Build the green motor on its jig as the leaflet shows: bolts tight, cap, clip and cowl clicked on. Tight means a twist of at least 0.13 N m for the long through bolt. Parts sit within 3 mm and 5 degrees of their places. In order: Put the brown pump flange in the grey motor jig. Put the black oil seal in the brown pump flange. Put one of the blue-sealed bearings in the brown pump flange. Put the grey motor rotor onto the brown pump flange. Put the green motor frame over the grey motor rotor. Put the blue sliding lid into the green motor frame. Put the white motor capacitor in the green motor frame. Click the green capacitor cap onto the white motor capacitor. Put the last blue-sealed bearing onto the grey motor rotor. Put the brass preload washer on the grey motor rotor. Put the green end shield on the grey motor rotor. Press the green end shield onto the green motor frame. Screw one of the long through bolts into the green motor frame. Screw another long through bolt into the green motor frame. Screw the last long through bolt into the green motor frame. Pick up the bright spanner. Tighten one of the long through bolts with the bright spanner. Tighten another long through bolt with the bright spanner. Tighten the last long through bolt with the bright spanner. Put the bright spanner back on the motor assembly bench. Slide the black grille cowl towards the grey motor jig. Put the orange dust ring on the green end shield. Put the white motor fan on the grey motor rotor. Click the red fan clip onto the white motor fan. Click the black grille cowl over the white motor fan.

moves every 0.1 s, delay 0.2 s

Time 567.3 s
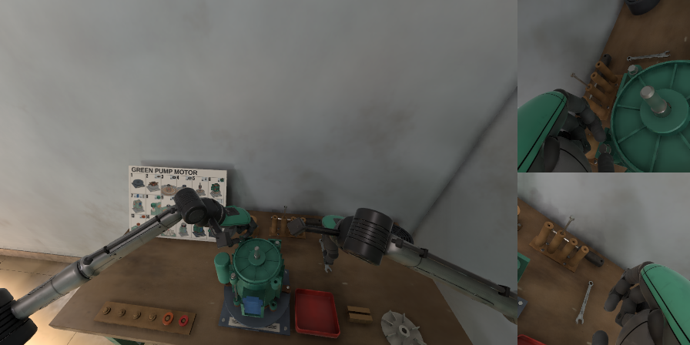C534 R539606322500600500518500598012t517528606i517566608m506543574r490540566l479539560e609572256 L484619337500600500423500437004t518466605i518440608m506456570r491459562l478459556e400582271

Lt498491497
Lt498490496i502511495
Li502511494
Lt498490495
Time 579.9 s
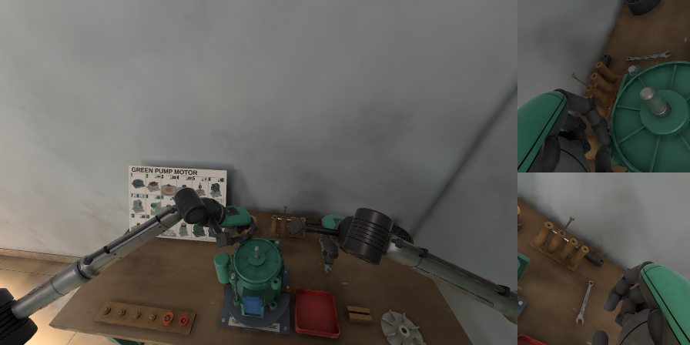C534 R539606322500600500518500598012t517528606i517566608m506543574r490540566l479539560e609572257 L484619337500600500423500437000t515463606i524445609m506456570r491459562l478459556e400582271

Lt495501500i504499500
Lt494502499i506498499
Lt497503500i503496500
Lt503503500i498494501
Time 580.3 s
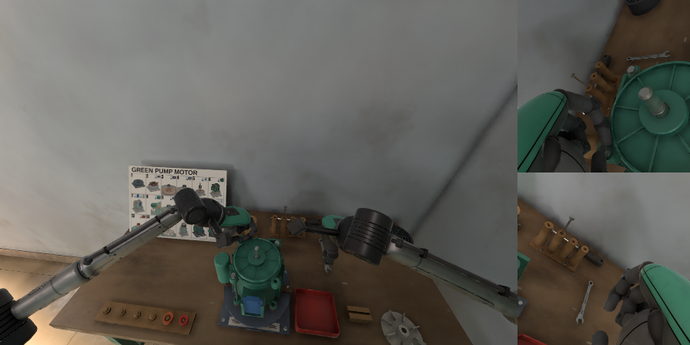C534 R539606322500600500518500598012t517528606i517566608m506543574r490540566l479539560e609572257 L484619337500600500423500437000t510462606i525445609m506456570r491459562l478459556e399582271

Lt509504500i494494501
Lt511503500i491496501
Lt508501500i494500500
Lt504496498i498506498
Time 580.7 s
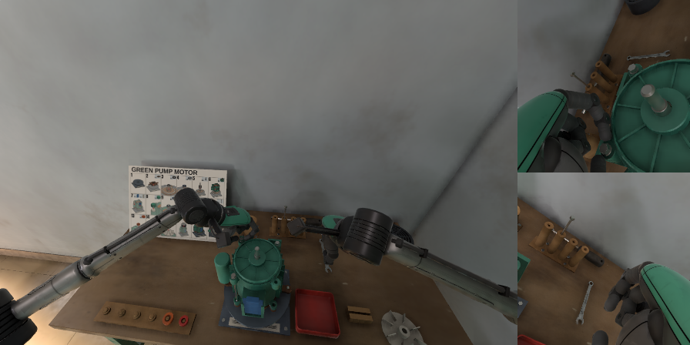C534 R539606322500600500518500598012t517528606i517566608m506543574r490540566l479539560e609572257 L484619337500600500423500437004t513466606i523439609m506456570r491459562l478459556e400583271

Lt501490496i501511496
Lt501488495i502513495
Lt498490496
hold
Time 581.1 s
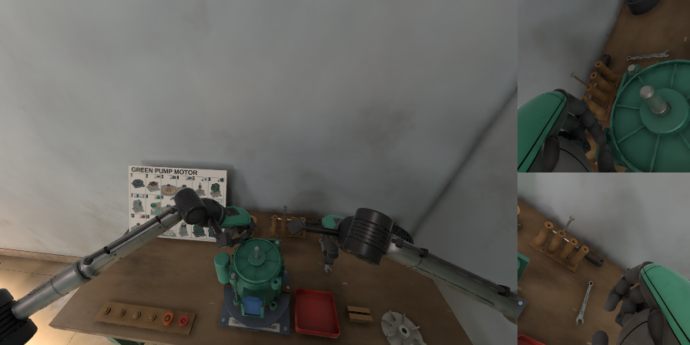C534 R539606322500600500518500598012t517528606i517566608m506543574r490540566l479539560e609572256 L484619337500600500423500437001t519464605i519442608m506456570r491459562l478459556e400582271

Lt498489495i502512494
hold
Lt500489494
Lt500488494
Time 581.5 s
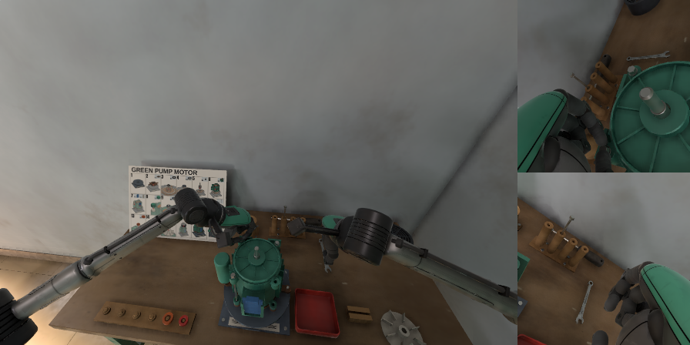C534 R539606322500600500518500598012t517528606i517566608m506543574r490540566l479539560e609572257 L484619337500600500423500437000t516463606i520443609m506456570r491459562l478459556e399582271

hold
Lt500487495
Li500512494
Lt494499499i506502499
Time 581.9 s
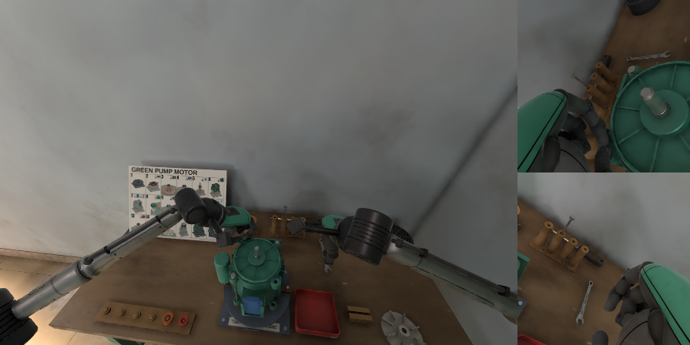C534 R539606322500600500518500598012t517528606i517566608m506543574r490540566l479539560e609572257 L484619337500600500423500437000t515463606i521444609m506456570r491459562l478459556e400582271

Lt492502499i508500499
Li506499499
Lt500504500i501496500
Lt506504500i495494501
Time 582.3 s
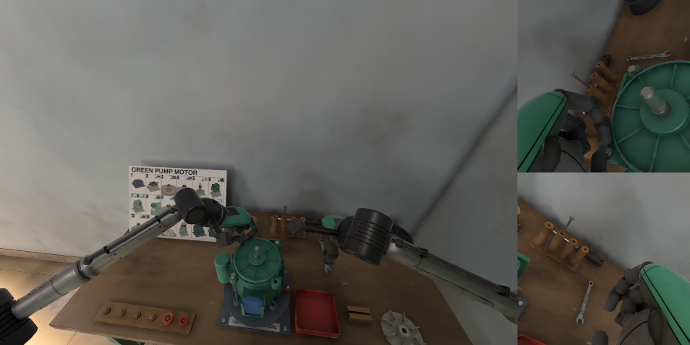C534 R539606322500600500518500598012t517528606i517566608m506543574r490540566l479539560e609572256 L484619337500600500423500437000t508463606i527445608m506456570r491459562l478459556e400582271

Lt510503500i491494501
Lt509502500i492497500
Lt505498499i496503499
Lt502492497i500510497
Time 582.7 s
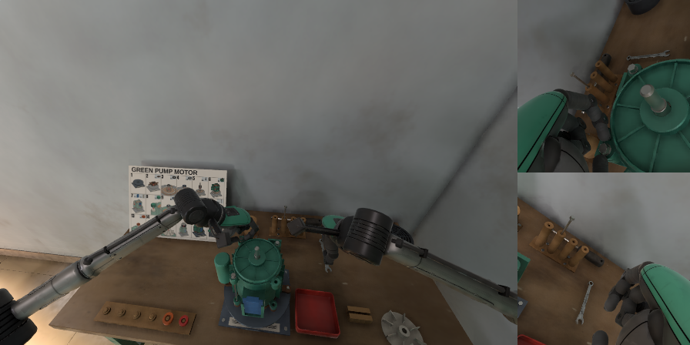C534 R539606322500600500518500598012t517528606i517566608m506543574r490540566l479539560e609572257 L484619337500600500423500437005t515467606i520438609m506456570r491459562l478459556e400583271

L500500500t501488495i502513495
Lt499490496i502512495
hold
Lt498490496
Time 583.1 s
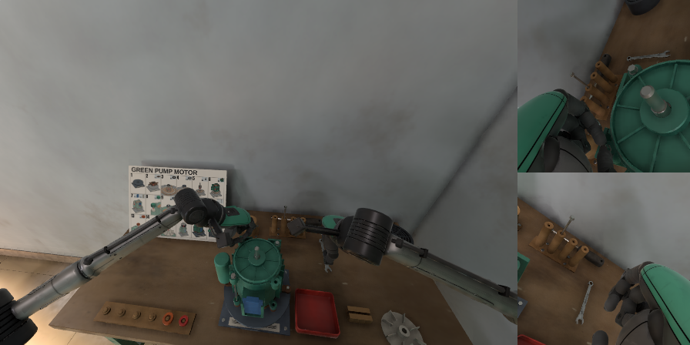C534 R539606322500600500518500598012t517528606i517566608m506543574r490540566l479539560e609572256 L484619337500600500423500437000t518464605i518442608m506456570r491459562l478459556e400582271

hold
Lt499489494i503512493
Lt499489495i503512494
Lt499488495
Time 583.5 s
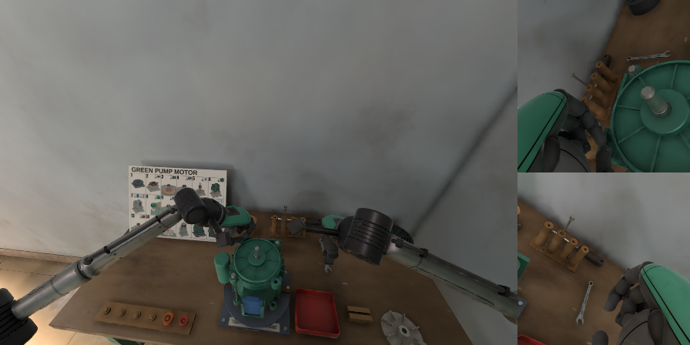C534 R539606322500600500518500598012t517528606i517566608m506543574r490540566l479539560e609572256 L484619337500600500423500437000t516463606i518443609m506456570r491459562l478459556e400582271

Li497511494
Lt501488495i496511494
Lt496499500i501501500
Lt494501499i503498499
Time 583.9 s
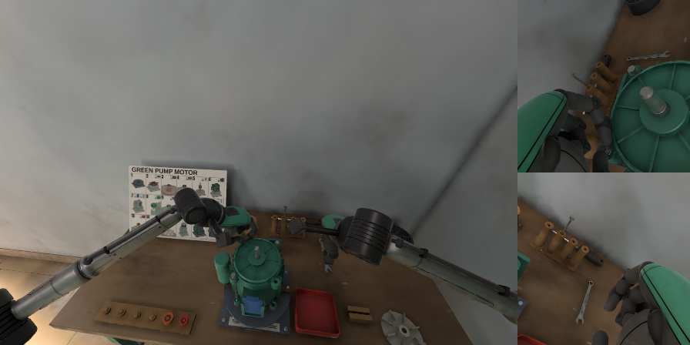C534 R539606322500600500518500598012t517528606i517566608m506543574r490540566l479539560e609572257 L484619337500600500423500437000t513462606i524445609m506456570r491459562l478459556e400582271

Lt494503499i503495500
Lt499504500i502494501
Lt505504500i498493502
Lt510503500i493494501
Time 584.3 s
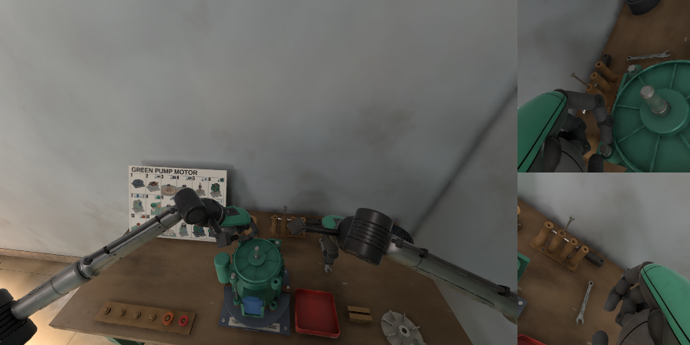C534 R539606322500600500518500598012t517528606i517566608m506543574r490540566l479539560e609572256 L484619337500600500423500437000t507464606i527445607m506456570r491459562l478459556e400582271

Lt510502500i491495501
Lt507500499i494501499
Lt503495498i499507498
Lt501489496i502512496
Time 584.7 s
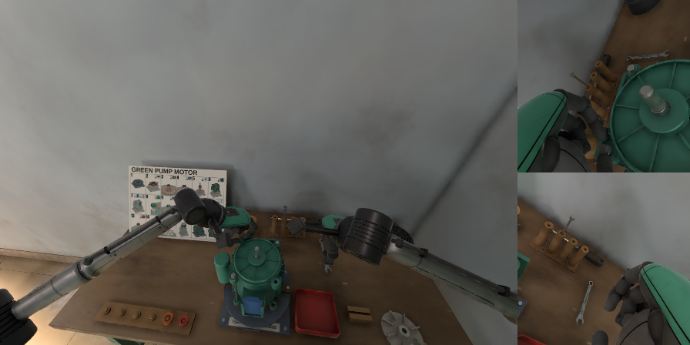C534 R539606322500600500518500598012t517528606i517566608m506543574r490540566l479539560e609572256 L484620337500600500423500437005t518467606i518438608m506456570r491459562l478459556e400583271

Lt500488496i502512496
Lt498490496i502511495
hold
Lt498490495i502511494
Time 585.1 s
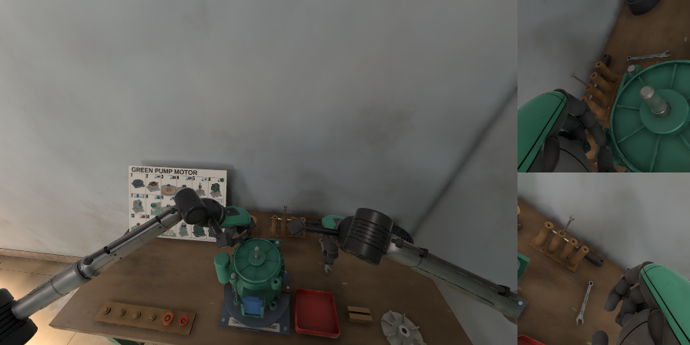C534 R539606322500600500518500598012t517528606i517566608m506543574r490540566l479539560e609572256 L484619337500600500423500437000t519464606i519443609m506456570r491459562l478459556e400583271

Lt499490495i501512494
Lt498489495
Lt499488495
hold
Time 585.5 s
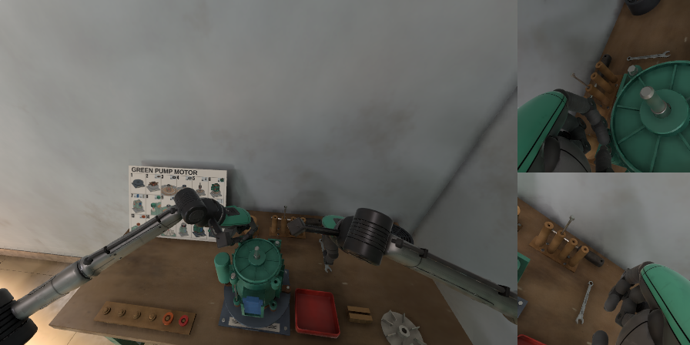C534 R539606322500600500518500598012t517528606i517566608m506543574r490540566l479539560e609572257 L484619337500600500423500437000t515463606i523444609m506456570r491459562l478459556e400582271

Li497511494
Lt502488494
Lt496501500i504499500
Lt494502499i505497499
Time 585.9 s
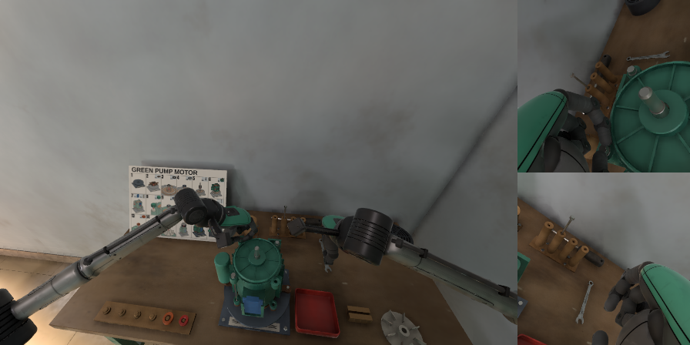C534 R539606322500600500518500598012t517528606i517566608m506543574r490540566l479539560e609572257 L484619337500600500423500437000t512462606i524446609m506456570r491459562l478459556e400583271

Lt495503499i504496500
Lt501504500i499494501
Lt508504500i495493502
Lt511503500i492494501
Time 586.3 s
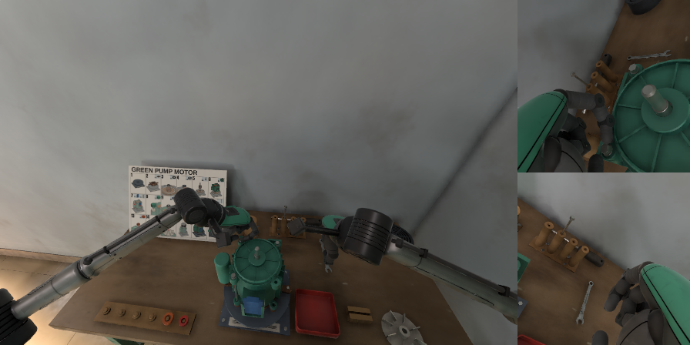C534 R539606321500600500518500598012t517528606i517566608m506543574r490540566l479539560e609572256 L484619337500600500423500437000t508465606i527444607m506456570r491459562l478459556e400582271

Lt509501500i493498500
Lt504497499i497504499
Lt501491497i500511497
Lt501488495i502514495
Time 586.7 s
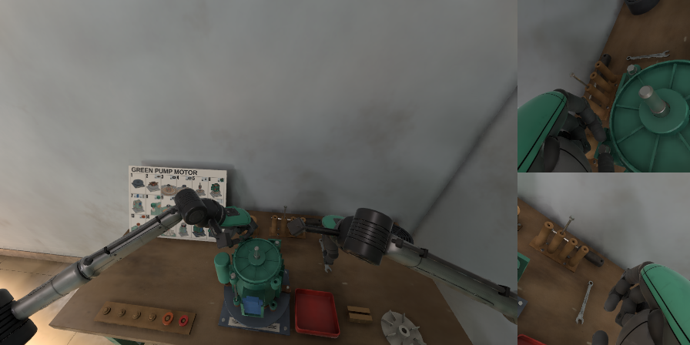C534 R539606322500600500518500598012t517528606i517566608m506543574r490540566l479539560e609572256 L484619337500600500423500437005t519467606i519438608m506456570r491459562l478459556e400583271

Lt498491496
Lt498490496
Li502511494
Lt499489495
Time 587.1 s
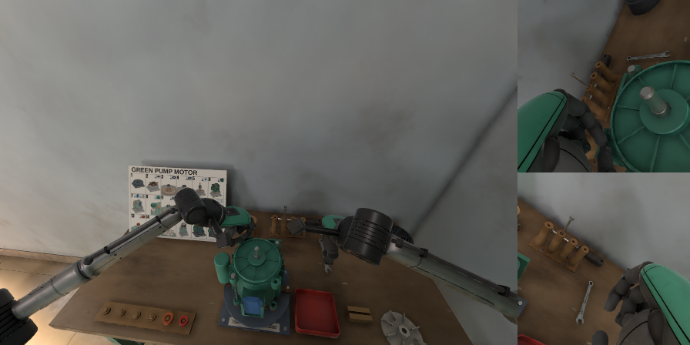C534 R539606322500600500518500598012t517528606i517566608m506543574r490540566l479539560e609572256 L484619337500600500423500437000t517463606i519443609m506456570r491459562l478459556e400583271

hold
Lt499488495i503512494
hold
hold
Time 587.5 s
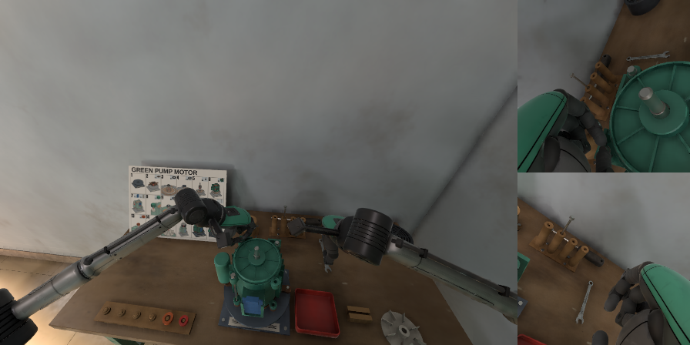C534 R539606322500600500518500598012t517528606i517566608m506543574r490540566l479539560e609572257 L484619337500600500423500437000t516463606i521443609m506456570r491459562l478459556e400582271

Lt500488494i496511493
Lt494499499i501500500
Lt493501499i503497500
Lt494503499i503495500
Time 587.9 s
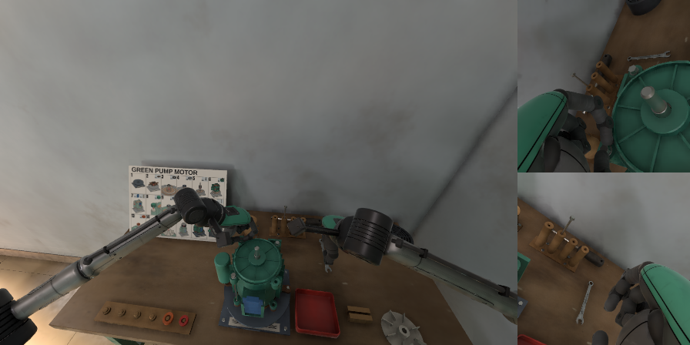C534 R539606322500600500518500598012t517528606i517566608m506543574r490540566l479539560e609572257 L484619337500600500423500436000t513462607i526447608m506456570r491459562l478459556e400582271

Lt499504500i501494501
Lt505504500i496493501
Lt510503500i492494502
Lt510502500i492496501
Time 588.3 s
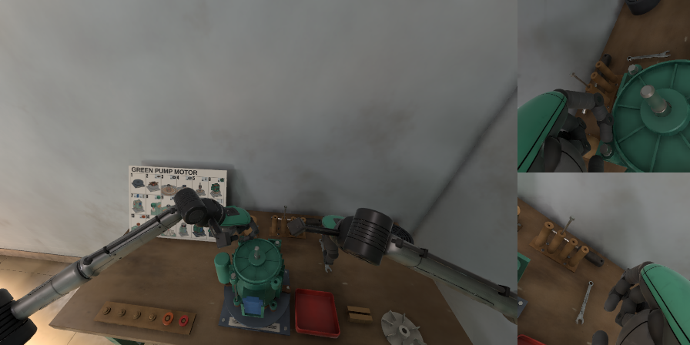C534 R539606322500600500518500598012t517528606i517566608m506543574r490540566l479539560e609572256 L484619337500600500423500437002t509465606i526441608m506456570r491459562l478459556e400582271

L500500500t506499499i495502499
Lt503494498i500509497
Lt501489496i502513496
Lt498489496i502512495
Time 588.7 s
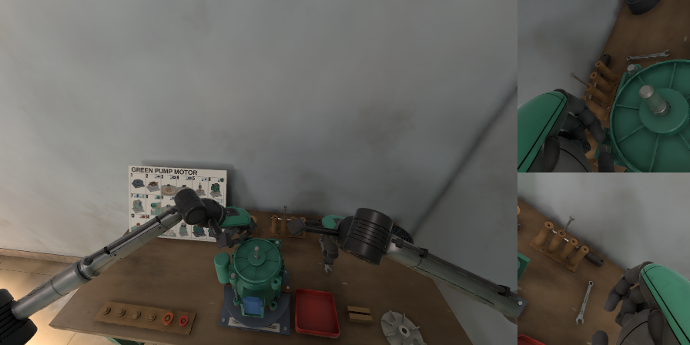C534 R539606322500600500518500598012t517528606i517566608m506543574r490540566l479539560e609572256 L484620337500600500423500437001t519465605i518441608m506456570r491459562l478459556e400583271

hold
hold
Lt499490495i502512494
Lt499489495
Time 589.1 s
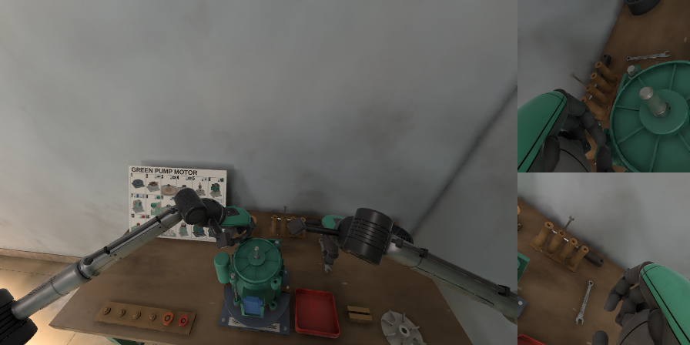C534 R539606322500600500518500598012t517528606i517566608m506543574r490540566l479539560e609572257 L484619337500600500423500437000t517463606i518443609m506456570r491459562l478459556e399583271

Li503512494
Lt499488494
hold
Lt500488495i497512494
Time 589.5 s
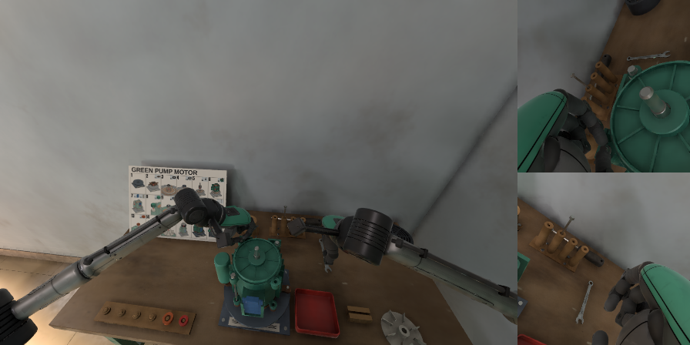C534 R539606322500600500518500598012t517528606i517566608m506543574r490540566l479539560e609572257 L484619337500600500423500437000t516463606i522444609m506456570r491459562l478459556e400582271

Lt495499500i501501500
Lt493501500i503499500
Lt493502499i504497499
Lt497503499i502496500
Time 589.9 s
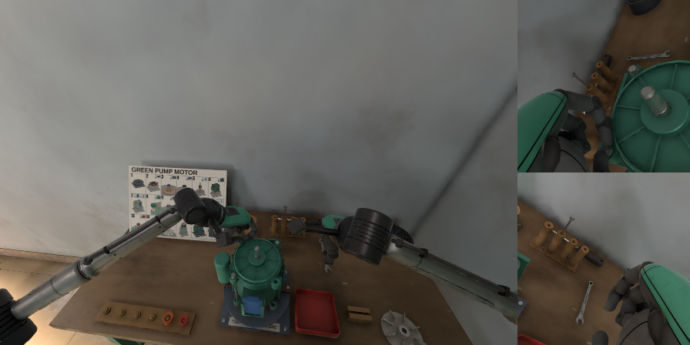C534 R539606322500600500518500598012t517528606i517566608m506543574r490540566l479539560e609572257 L484619337500600500423500436000t512462607i525446609m506456570r491459562l478459556e399582271

Lt503503500i498494501
Lt509503500i494494501
Lt511503500i492495501
Lt508501500i494499500
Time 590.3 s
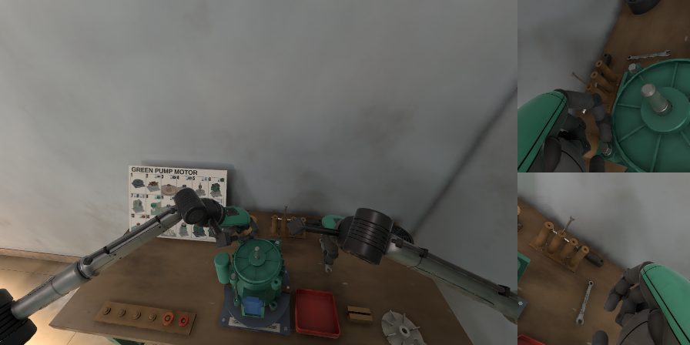C534 R539606322500600500518500598012t517528606i517566608m506543574r490540566l479539560e609572256 L484620337500600500423500437003t511466606i524440608m506456570r491459562l478459556e400583271

Lt503496498i497505498
Lt501490496i501512496
Lt500488495i502513495
Lt498490496i502512495
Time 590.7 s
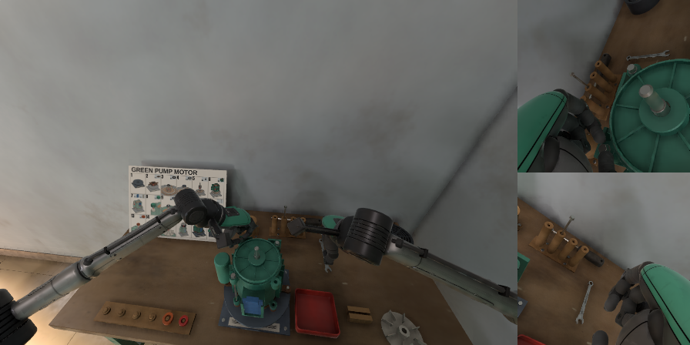C534 R539606322500600500518500598012t517528606i517566608m506543574r490540566l479539560e609572256 L484620337500600500423500437001t519465605i518441607m506456570r491459562l478459556e400583271

hold
Lt498489495
Li503512494
Lt500488495
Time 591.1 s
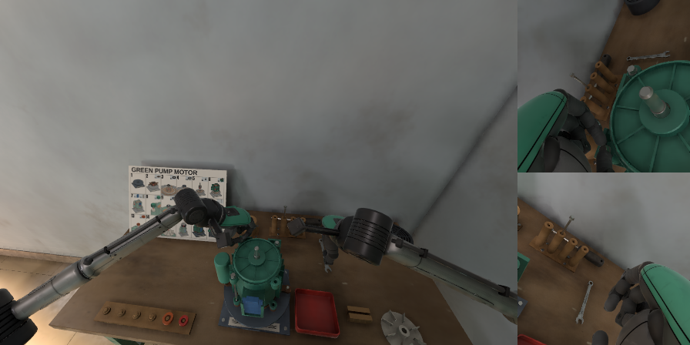C534 R539606322500600500518500598012t517528606i517566608m506543574r490540566l479539560e609572257 L484619337500600500423500437000t516464606i518442609m506456570r491459562l478459556e399583271

Li501512494
Lt501488495i498511494
hold
Lt501488494
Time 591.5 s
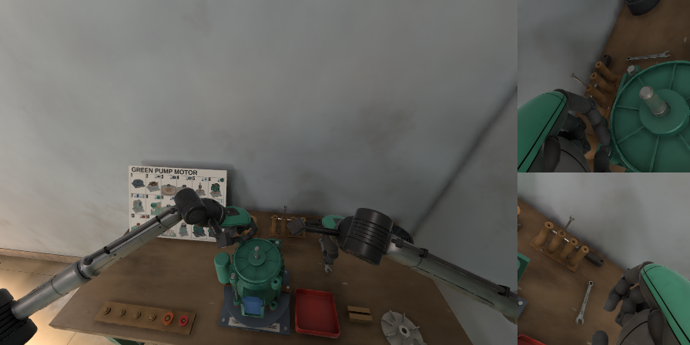C534 R539606322500600500518500598012t517528606i517566608m506543574r490540566l479539560e609572257 L484619337500600500423500437000t514462606i521444609m506456570r491459562l478459556e400583271

Lt495500499i503501499
Lt493502499i504498499
Lt494503500i504497500
Lt500504500i500495500
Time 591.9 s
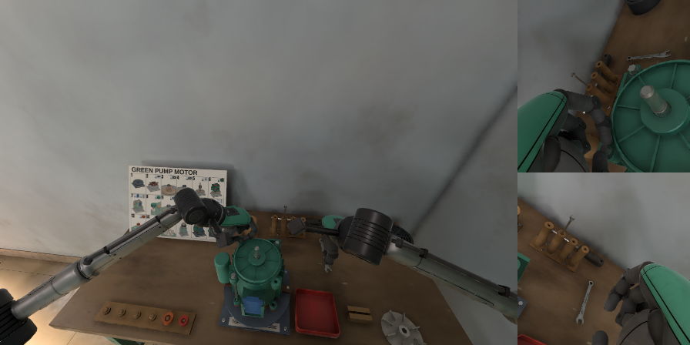C534 R539606322500600500518500598012t517528606i517566608m506543574r490540566l479539560e609572256 L484619337500600500423500437000t511462606i526445609m506456570r491459562l478459556e400582271

Lt507503500i496494501
Lt511503500i492495501
Lt509502500i492498501
Lt505498499i496503499
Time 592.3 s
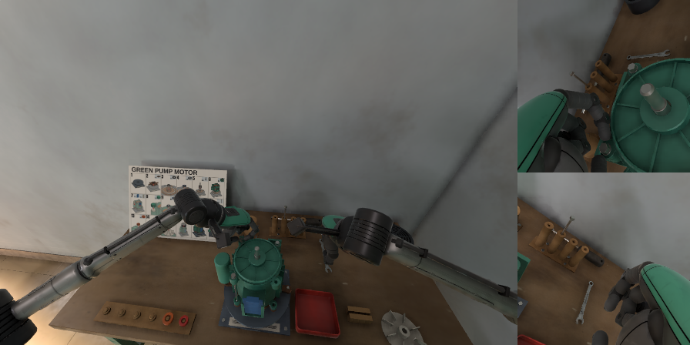C534 R539606322500600500518500598012t517528606i517566608m506543574r490540566l479539560e609572256 L484620337500600500423500437003t512466606i524440608m506456570r491459562l478459556e400583271

Lt502492497i500509497
Lt501488496i502513495
Lt498490496i502512495
hold
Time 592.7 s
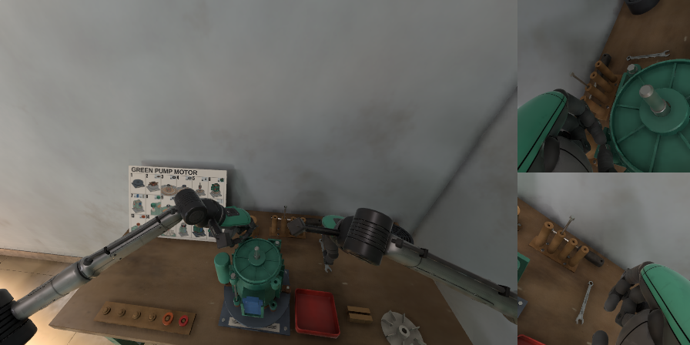C534 R539606322500600500518500598012t517528606i517566608m506543574r490540566l479539560e609572256 L484620337500600500423500437000t519464605i519442608m506456570r491459562l478459556e400583271

Lt498490495
Lt499489494i502512493
hold
Lt500488494
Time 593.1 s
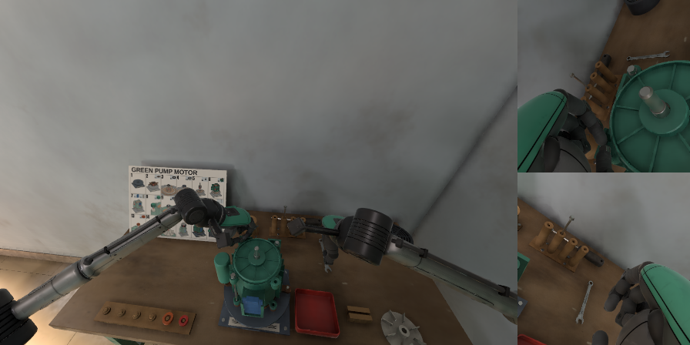C534 R539606322500600500518500598012t517528606i517566608m506543574r490540566l479539560e609572257 L484619337500600500423500437000t516463606i520443609m506456570r491459562l478459556e399583271

Li499512494
Lt500488495
hold
Lt495499500i502501500
